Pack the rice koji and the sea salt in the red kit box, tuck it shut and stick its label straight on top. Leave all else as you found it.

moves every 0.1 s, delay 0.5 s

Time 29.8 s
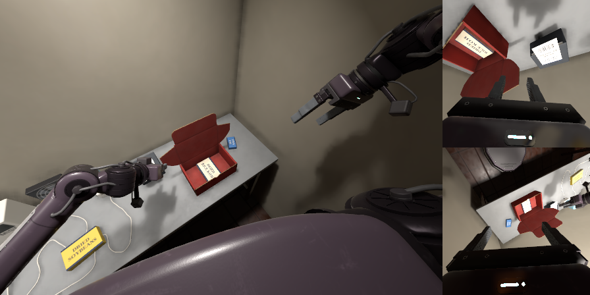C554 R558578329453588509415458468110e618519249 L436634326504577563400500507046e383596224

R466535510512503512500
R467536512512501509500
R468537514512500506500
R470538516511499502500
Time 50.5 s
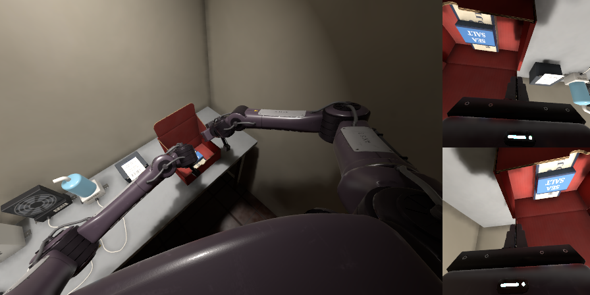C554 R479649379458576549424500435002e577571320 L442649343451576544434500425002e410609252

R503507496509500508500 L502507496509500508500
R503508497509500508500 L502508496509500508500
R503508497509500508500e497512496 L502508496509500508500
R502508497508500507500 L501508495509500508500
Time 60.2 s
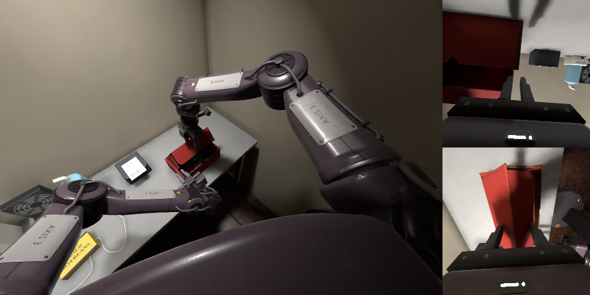C554 R464644358489599499571507429059e531545325 L451657328432526568430502429016e417592275

R505509495505500505500 L473501501488506519500
R505510495504500504500 L469502504487507520503
R504510495504500504500 L467503506487507521500
R504510496504500504500 L467504508487506521505
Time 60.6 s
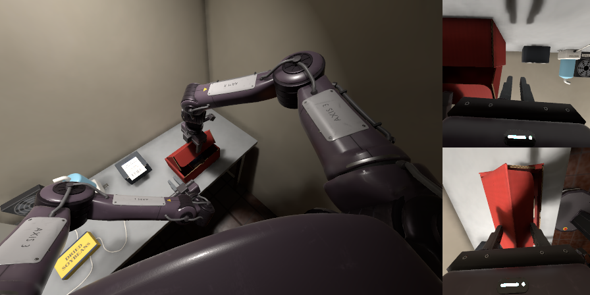C554 R466647357482598506570517431059e540546327 L444657320431524568428491431016e411590273

R504510496504500505500 L468505508486506520500
R503510496504500505500 L470505507485506519500
R503511496504500504500 L472506505485505519500
R504510496502500502508 L477506502485504519500
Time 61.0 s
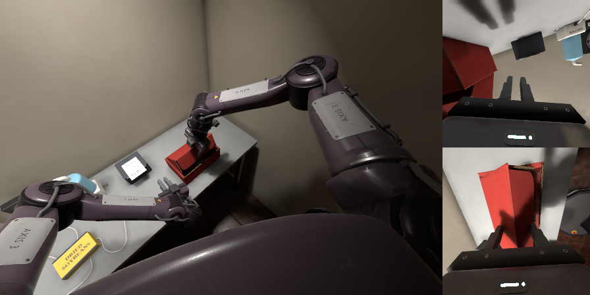C554 R467650355474596514568528432059e548548328 L431658321432516571430457443016e406587272

R504507496499500499500 L481506500484504519500
R504505496496500496513 L485506499483503519500
R504503495494500494500 L489505497484502519500
R504502496494500493513 L494504496486502517500
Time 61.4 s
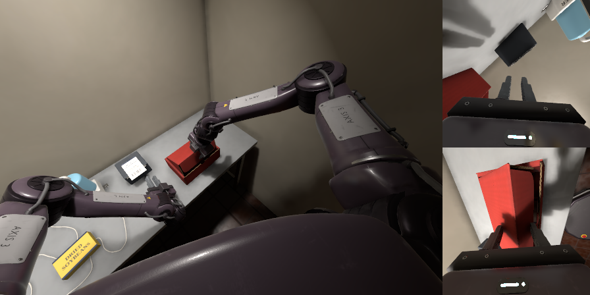C554 R468654354467592521565538435059e555551327 L417660325435511575444426462021e403582273

R504500496494500493500 L496503498488502515500
R504501495494500494500 L497502500490502512500
R505503495493500494500 L499500500493502509500
R505507495494500494500 L500499500496501506500
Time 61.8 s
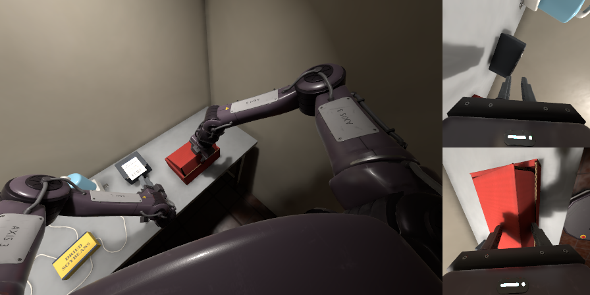C554 R470657352469593518566535434070e556552327 L409663325435511576468406486021e402581273

R505513495495500495500e483505499
R505517495496500496500
R503519497 L501499500500500500500
R502515498
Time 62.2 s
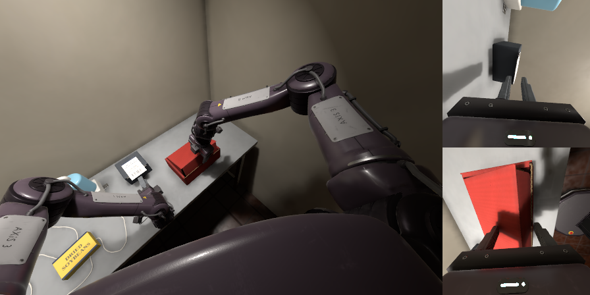C554 R471657351478597510569523431077e550552327 L407665324436510576489401504021e403582272

L501499499
hold
hold
hold
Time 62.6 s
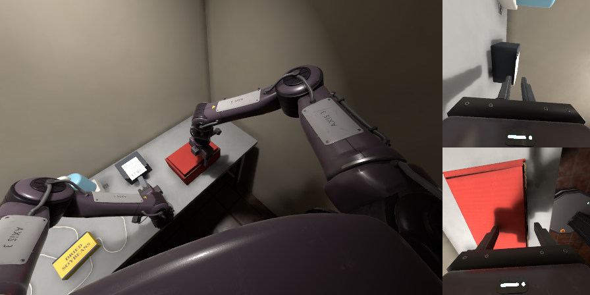C554 R473663350484599504570514430076e545553327 L407665325436510576492400506021e403583272

R501489499 L498500502
R501478499500500500495 L495500505
R497473502 L495499506
R493475505500500501476 L495499505
R485479511501500501500 L494500506
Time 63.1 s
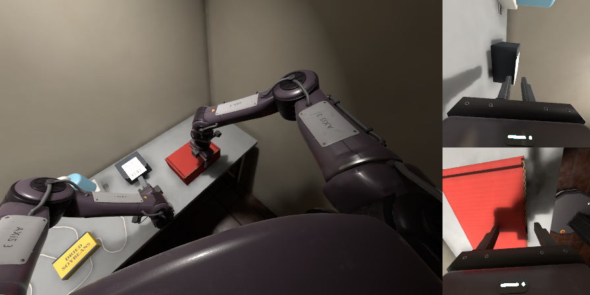C554 R473665350484599504570514430077e544556327 L407665325436510576492400506021e403583272

R478483517502500502460 L494500506499500500500
R472484522503500503462 L494500506
R470485525503500503460 L494500506
R472486522503500503473e470498494 L495500505
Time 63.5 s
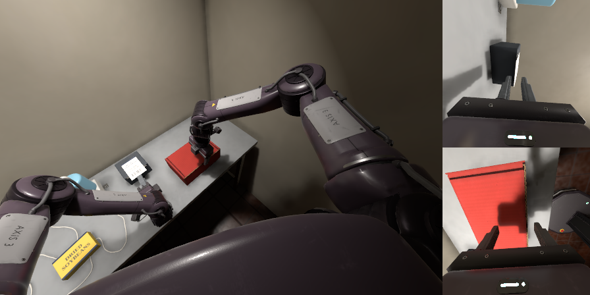C554 R472658350484599504570514430076e545552327 L405665327436510576492400506021e404582273

R477488518503500503478 L496499505
R484490514 L497499504
R489493509502500501500 L498499503
R495496504 L499499501
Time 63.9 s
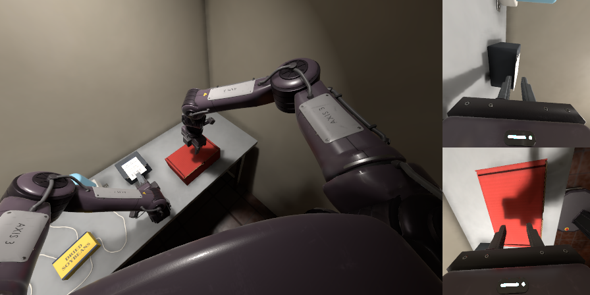C554 R463650358481598506570518431036e539549326 L403665330436510576492401507021e404580274

hold
hold
L501499499500500500479
hold
